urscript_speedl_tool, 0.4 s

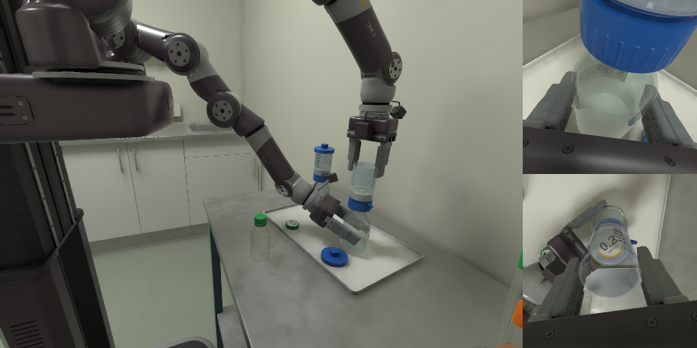R 258 177 565, 0 100 0, 62 0 -78, 58. L 259 354 563, 79 44 -43, -48 0 -88, 70. Base. Camera 406, 0 33 95, 100 -1 0

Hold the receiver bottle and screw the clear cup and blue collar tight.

speedl(in_tool([0.000, 0.000, 0.000, 0.00, 0.00, 0.00]), a=5) # right
rq_move(56) # right
speedl(in_tool([0.000, 0.000, 0.000, 0.00, 0.00, 0.00]), a=5) # left
rq_move(98) # left
set_base([0.000, 0.000, 0.000])
